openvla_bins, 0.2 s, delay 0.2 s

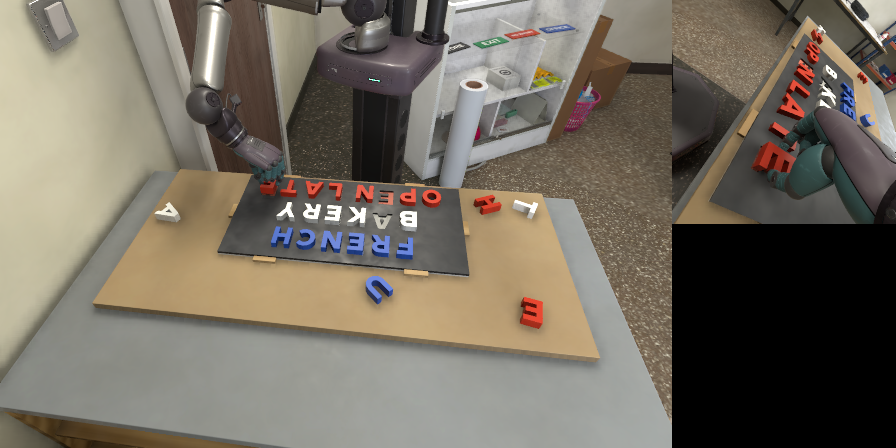R -164 -109 991, 2 70 71, 99 9 -12, 15, tips 16 24 125, 16 63 126, 7 45 63, -10 43 56, -22 42 51. Base. Camera 682, -2 -70 -71

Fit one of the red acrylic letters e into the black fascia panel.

128 131 130 128 127 127 1 128 128 128 128 128 128 128 128 128 128 128 128 128 128 128 128 128 128
